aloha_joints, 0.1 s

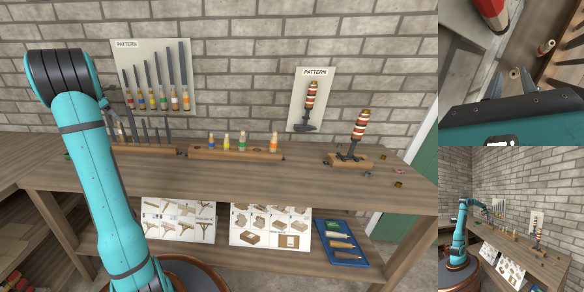R joints -13 12 91 -27 77 -84, 784 72 142, 10 -42 -90, -97 -24 0, 36. Camera -296 -140 507, 83 -26 -49, -31 -95 -1
[-0.234, 0.217, 1.590, -0.463, 1.352, -1.469, 0.32]

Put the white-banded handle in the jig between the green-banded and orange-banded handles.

[-0.233, 0.216, 1.617, -0.466, 1.329, -1.459, 0.32]
